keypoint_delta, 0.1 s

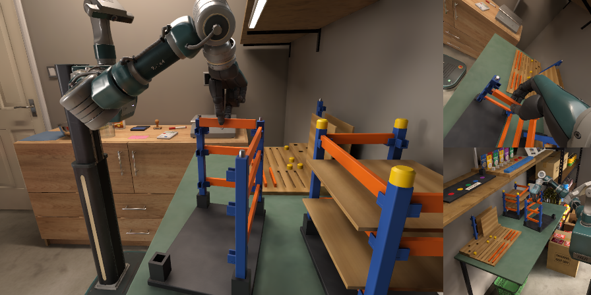R 0 116 579, -1 100 -4, 28 4 96, 3, tips 15 38 124, 24 56 125, 7 56 125, -11 43 56, -22 41 51. Base. Camera 400, -1 31 95, 100 2 0

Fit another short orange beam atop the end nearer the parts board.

R504503515496498492493500483t503520492i498490496m499491496r500500500l501499501 B500500500
